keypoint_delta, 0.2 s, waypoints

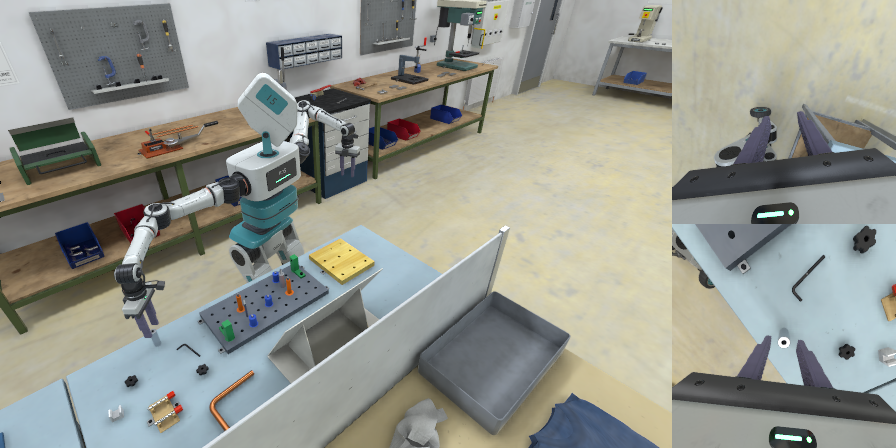R -680 1058 919, 0 100 0, 1 0 -100, 48. L 50 964 1939, 0 100 0, 91 0 -41, 50. Base. Camera 1147, -1 56 83, 100 2 0

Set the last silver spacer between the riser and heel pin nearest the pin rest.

R501524499500499500500499500 L500500500 B500500500
